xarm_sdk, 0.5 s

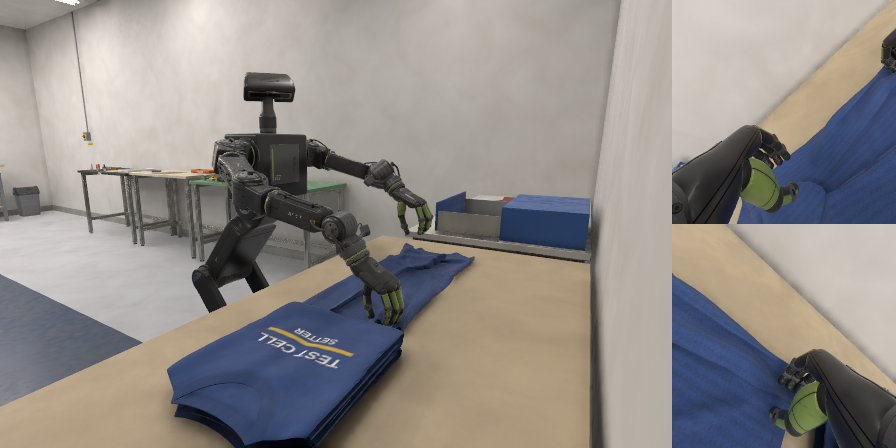R 687 -378 820, -3 0 -100, 100 7 -3, 32, tips 15 23 124, 21 70 125, 4 70 125, -13 71 122, -27 73 109. L 613 -3 936, 17 -3 -99, -97 18 -17, 32, tips 15 -23 124, 21 -70 126, 4 -71 125, -13 -71 122, -27 -72 109. Base. Camera 1037 -1113 1202, -53 82 -21, 84 54 0
right.set_servo_cartesian([686.7, -377.9, 820.3, -178.3, -0.2, 94.1])
right.set_gripper_position(282)
right.move_thumb(15.0, 23.4, 124.3)
right.move_index(20.9, 70.3, 125.3)
right.move_middle(4.0, 70.1, 125.2)
right.move_ring(-12.6, 70.8, 121.9)
right.move_little(-27.2, 72.9, 109.4)
left.set_servo_cartesian([612.6, -3.1, 936.4, -170.2, -0.2, -100.4])
left.set_gripper_position(286)
left.move_thumb(14.9, -23.2, 124.2)
left.move_index(21.1, -70.3, 125.6)
left.move_middle(4.5, -70.6, 125.1)
left.move_ring(-12.5, -70.9, 121.5)
left.move_little(-27.1, -72.3, 109.5)
base.move(0.0, 0.0, 0.0)

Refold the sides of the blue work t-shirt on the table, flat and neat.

right.set_servo_cartesian([692.9, -377.4, 819.5, -178.8, 0.1, 94.1])
right.set_gripper_position(122)
right.move_thumb(15.1, 31.1, 124.3)
right.move_index(20.9, 60.2, 125.3)
right.move_middle(4.1, 59.6, 125.2)
right.move_ring(-12.6, 58.4, 122.0)
right.move_little(-27.4, 63.1, 109.4)
left.set_servo_cartesian([612.7, -3.1, 936.3, -170.2, -0.2, -100.4])
left.set_gripper_position(288)
left.move_thumb(14.8, -23.3, 124.2)
left.move_index(21.4, -71.0, 125.7)
left.move_middle(4.3, -71.0, 125.1)
left.move_ring(-12.2, -70.9, 121.3)
left.move_little(-27.1, -72.4, 109.5)
base.move(0.0, 0.2, 0.0)
